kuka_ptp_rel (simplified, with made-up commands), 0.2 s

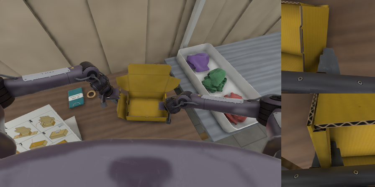R joints 51 45 -98 98 -33 -46 122, 442 -162 803, 39 0 -92, 2 100 1, 9. L joints 69 46 -97 97 -60 -9 135, 435 151 884, 0 -22 -97, 3 97 -22, 0. Torso joints 842. Base. Head 0 60. Camera 117 1 1537, 50 0 -87, 0 -100 0

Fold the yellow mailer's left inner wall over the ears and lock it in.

R: GRIP(6.5)
